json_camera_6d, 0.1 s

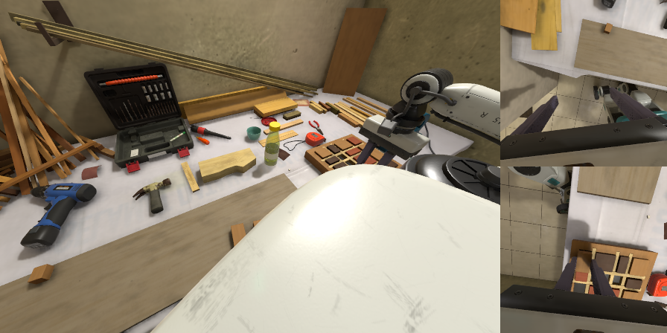R 352 22 519, -1 71 71, -45 -63 63, 34. L -415 269 67, 0 70 72, 68 -52 51, 128. Base. Camera 461, 0 -70 -71
{"right": {"position": [0.352, 0.022, 0.519], "rotation": [-0.892, 0.317, -0.322, -0.451, -0.634, 0.628], "gripper": 0.034}, "left": {"position": [-0.415, 0.269, 0.067], "rotation": [-0.729, -0.490, 0.477, 0.684, -0.521, 0.510], "gripper": 0.128}, "base": [0.000, 0.000, 0.000]}

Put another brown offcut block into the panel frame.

{"right": {"position": [0.351, 0.022, 0.522], "rotation": [-0.888, 0.325, -0.324, -0.459, -0.637, 0.619], "gripper": 0.000}, "left": {"position": [-0.415, 0.269, 0.067], "rotation": [-0.729, -0.491, 0.477, 0.684, -0.521, 0.510], "gripper": 0.128}, "base": [0.000, 0.000, 0.000]}
